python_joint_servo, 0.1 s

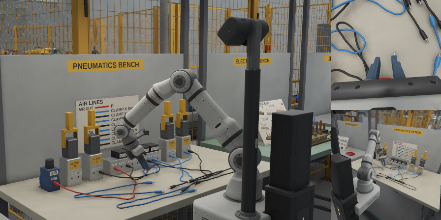R joints -25 36 97 -25 69 142, 542 124 80, -13 -49 -86, -97 25 1, 24. Torso joints 479. Base. Camera -955 1321 633, 74 -65 -15, -66 -75 0
arm.servo_j([-0.429, 0.633, 1.696, -0.433, 1.205, 2.485])
arm.gripper.move(0.024)
torso.move(0.479)
base.move(0.000, 0.000, 0.000)

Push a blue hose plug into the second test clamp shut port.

arm.servo_j([-0.449, 0.651, 1.667, -0.373, 1.247, 2.568])
